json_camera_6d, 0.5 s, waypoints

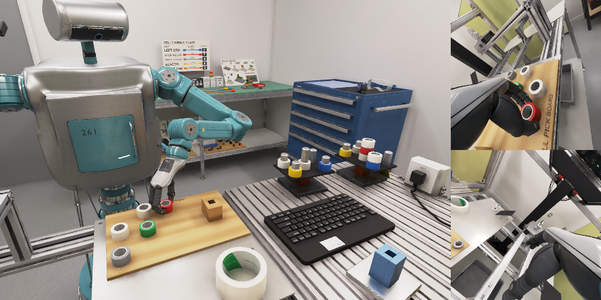R -435 -46 412, 0 92 38, 43 34 -84, 96, tips 15 -12 123, 21 106 124, 4 106 125. L -173 157 733, 0 93 38, 35 -36 87, 36, tips 15 -20 125, 24 -70 126, 7 -71 126. Camera 453, 0 -92 -38
{"right": {"position": [-0.435, -0.046, 0.412], "rotation": [0.905, -0.164, 0.393, 0.426, 0.343, -0.837], "gripper": 0.096, "thumb": [0.015, -0.012, 0.123], "index": [0.021, 0.106, 0.124], "middle": [0.004, 0.106, 0.125]}, "left": {"position": [-0.173, 0.157, 0.733], "rotation": [-0.938, -0.128, 0.321, 0.345, -0.356, 0.868], "gripper": 0.036, "thumb": [0.015, -0.020, 0.125], "index": [0.024, -0.070, 0.126], "middle": [0.007, -0.071, 0.126]}}

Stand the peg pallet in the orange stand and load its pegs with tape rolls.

{"right": {"position": [-0.435, -0.046, 0.412], "rotation": [0.905, -0.164, 0.393, 0.426, 0.343, -0.837], "gripper": 0.096, "thumb": [0.015, -0.012, 0.123], "index": [0.021, 0.106, 0.124], "middle": [0.004, 0.106, 0.125]}, "left": {"position": [-0.155, 0.124, 0.726], "rotation": [-0.939, -0.127, 0.319, 0.343, -0.357, 0.869], "gripper": 0.019, "thumb": [0.016, -0.034, 0.122], "index": [0.023, -0.064, 0.125], "middle": [0.006, -0.064, 0.124]}}
